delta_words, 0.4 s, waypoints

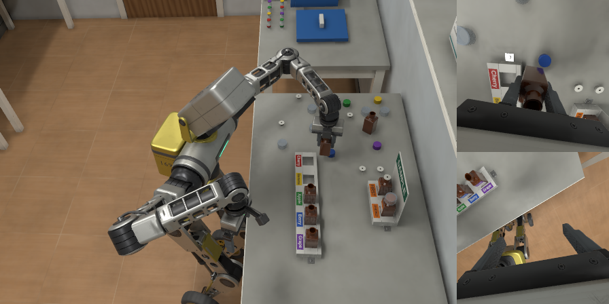R -58 1144 674, 0 100 0, -38 0 -93, 110. L 271 1369 1176, 0 100 0, 97 -1 -24, 40. Base. Camera 1469, -6 76 64, 100 8 0

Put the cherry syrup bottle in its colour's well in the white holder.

R right 0 L left 65 down 8 near 23 ccw 9 close 10
